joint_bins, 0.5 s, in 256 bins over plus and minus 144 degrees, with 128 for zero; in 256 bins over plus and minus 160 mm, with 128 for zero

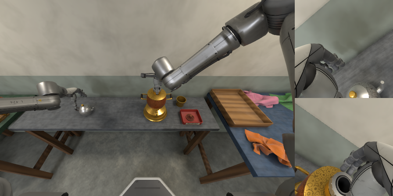R joints 116 41 -126 120 53 -52 124, 637 -57 255, 0 -1 -100, 100 -8 0, 63, tips 12 11 134, 25 90 136, 7 90 136, -11 91 132. L joints 60 85 -93 104 43 -27 65, 637 484 131, 0 0 -100, -100 3 0, 104, tips 9 10 133, 25 -111 135, 7 -113 135, -12 -113 132. Torso joints 704. Base. Head 0 46. Camera 136 3 684, 69 0 -72, 0 -100 0

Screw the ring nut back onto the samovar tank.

130 131 117 118 123 174 83 153 128 129 128 128 128 128 128 128 128 128 128 128 128 128 128 128 128 128 128 255 128 128 128 128 128 128 128 128 128 128 128 128 128 128 128 128 128 128
